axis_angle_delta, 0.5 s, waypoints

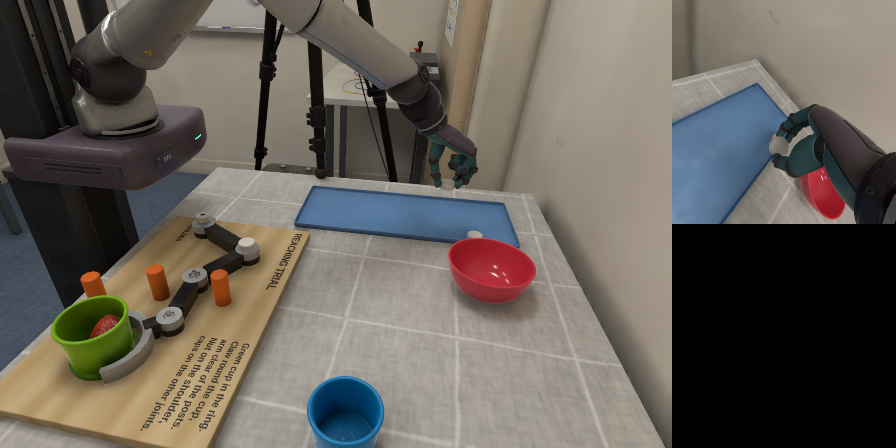R 679 145 134, 1 0 -100, 95 30 1, 24, tips 15 28 124, 24 67 125, 6 66 125, -10 42 56, -22 42 51. Base. Camera 578 -665 498, -14 84 -52, 98 17 1

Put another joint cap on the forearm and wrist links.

position: -18.8 -9.5 -0.1; rotation: 0.00 0.02 1.00 17.8; gripper: 1.0; thumb: 0.2 1.7 -0.5; index: -0.2 -1.0 -0.3; middle: 0.0 -0.7 -0.2; ring: 0.0 -0.1 0.0; little: 0.1 -0.1 0.1
